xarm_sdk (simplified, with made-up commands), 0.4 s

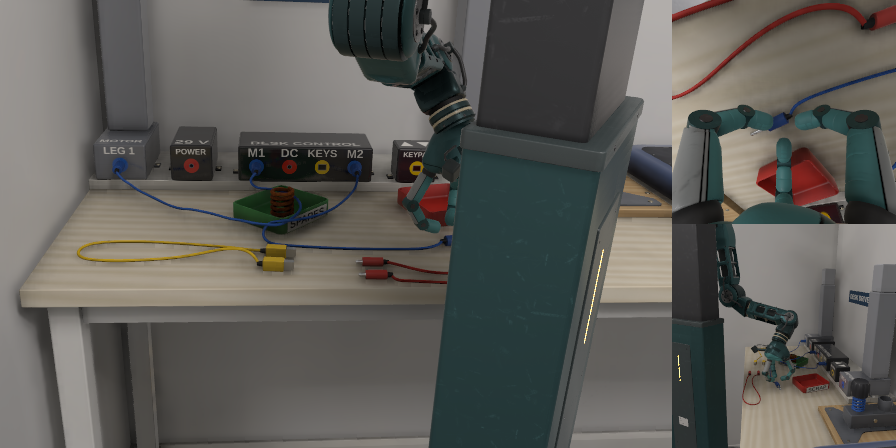R 59 -264 803, 0 0 -100, 96 -27 0, 29, tips 0 -23 136, 20 11 137, -20 11 136. Base. Camera -233 637 1189, 43 -82 -38, -88 -48 4
arm.set_servo_cartesian([58.6, -264.5, 803.0, -179.9, -0.1, 74.5])
arm.set_gripper_position(166)
arm.move_thumb(0.0, -22.6, 136.2)
arm.move_index(19.6, 11.3, 136.7)
arm.move_middle(-19.9, 11.5, 136.2)
base.move(0.0, 0.0, 0.0)

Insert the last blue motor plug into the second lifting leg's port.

arm.set_servo_cartesian([61.3, -262.6, 776.8, -179.8, 0.3, 74.1])
arm.set_gripper_position(168)
arm.move_index(19.0, 11.4, 136.0)
arm.move_middle(-19.4, 11.8, 136.1)
base.move(-0.1, 0.0, 0.0)
